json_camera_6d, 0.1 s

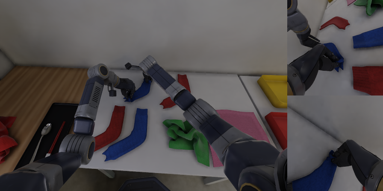R 21 -97 835, 0 62 78, 13 -78 62, 0, tips 14 38 125, 20 50 125, 3 50 125, -12 47 122, -28 49 109. L -80 7 753, 0 62 79, -92 31 -24, 0, tips 15 -39 125, 21 -52 126, 5 -51 126, -12 -47 122, -28 -49 109. Base. Head -6 52. Camera 1371, 0 -62 -78
{"right": {"position": [0.021, -0.097, 0.835], "rotation": [-0.991, -0.107, 0.080, 0.134, -0.777, 0.615], "gripper": 0.000, "thumb": [0.014, 0.038, 0.125], "index": [0.020, 0.050, 0.125], "middle": [0.003, 0.050, 0.125], "ring": [-0.012, 0.047, 0.122], "little": [-0.028, 0.049, 0.109]}, "left": {"position": [-0.080, 0.007, 0.753], "rotation": [0.396, 0.722, -0.568, -0.918, 0.312, -0.243], "gripper": 0.000, "thumb": [0.015, -0.039, 0.125], "index": [0.021, -0.052, 0.126], "middle": [0.005, -0.051, 0.126], "ring": [-0.012, -0.047, 0.122], "little": [-0.028, -0.049, 0.109]}, "base": [0.000, 0.000, 0.000], "head": [-0.098, 0.899]}

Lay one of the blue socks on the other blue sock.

{"right": {"position": [0.022, -0.096, 0.837], "rotation": [-0.991, -0.107, 0.082, 0.135, -0.776, 0.616], "gripper": 0.000, "thumb": [0.020, 0.077, 0.105], "index": [0.019, 0.030, 0.116], "middle": [0.005, 0.040, 0.120], "ring": [-0.012, 0.047, 0.122], "little": [-0.028, 0.050, 0.109]}, "left": {"position": [-0.080, 0.009, 0.755], "rotation": [0.395, 0.721, -0.569, -0.919, 0.311, -0.244], "gripper": 0.000, "thumb": [0.020, -0.077, 0.105], "index": [0.019, -0.030, 0.116], "middle": [0.005, -0.040, 0.120], "ring": [-0.012, -0.047, 0.122], "little": [-0.028, -0.050, 0.109]}, "base": [0.000, 0.000, 0.000], "head": [-0.097, 0.899]}
